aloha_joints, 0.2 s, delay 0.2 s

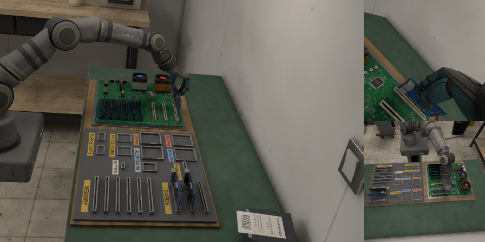R joints -35 48 -13 58 -10 42 34, 631 256 98, 0 0 -100, 100 0 0, 0, tips 13 34 104, 21 44 105, 5 45 104. Torso joints 544. Base. Camera 381 -1149 798, 17 85 -49, 98 -12 13
[-0.603, 0.841, -0.235, 1.012, -0.175, 0.728, 0.591, 0.00, 0.013, 0.034, 0.104, 0.021, 0.044, 0.105, 0.005, 0.045, 0.104, 0.544, 0.000, 0.000, 0.000]

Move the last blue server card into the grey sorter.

[-0.552, 0.778, -0.222, 1.104, -0.164, 0.683, 0.533, 0.00, 0.014, 0.045, 0.099, 0.019, 0.037, 0.103, 0.005, 0.040, 0.102, 0.544, 0.000, 0.000, 0.000]
